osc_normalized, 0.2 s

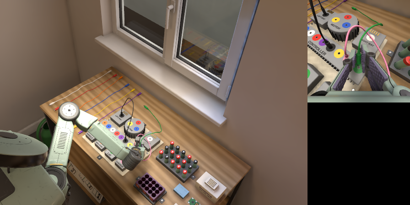R 732 29 860, 64 46 -61, 58 -82 0, 12. Base. Camera 76 -653 2170, 52 47 -71, 71 -71 4

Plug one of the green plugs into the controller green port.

[-0.020, -0.011, -0.002, 0.000, 0.000, 0.000, 0.84, 0.000, 0.000, 0.000]
